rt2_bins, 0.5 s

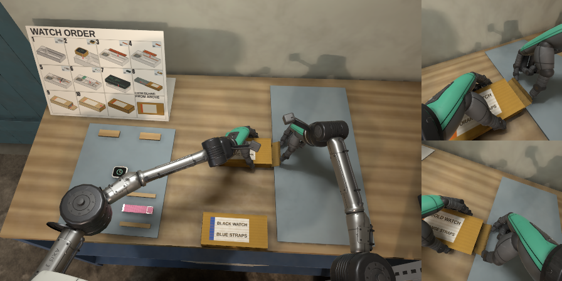R 621 -337 44, -29 36 -88, 94 -8 -34, 34, tips 15 13 124, 15 80 125, 6 43 75, -10 40 66, -21 39 60. L 623 -246 31, -5 -48 -88, -100 10 0, 85, tips 16 7 124, 20 -93 126, 4 -92 126, -13 -91 122, -28 -95 107. Base. Camera 186 -154 907, 47 4 -88, 6 -100 -2

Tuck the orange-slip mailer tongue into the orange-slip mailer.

0 128 129 127 129 134 132 166 128 128 128 128 128 128 128 128 128 128 128 128 128 128 128 128 128 128 128 128 128 69 128 128 128 128 128 128 128 128 128 128 128 128 128 128 128 128 128 128
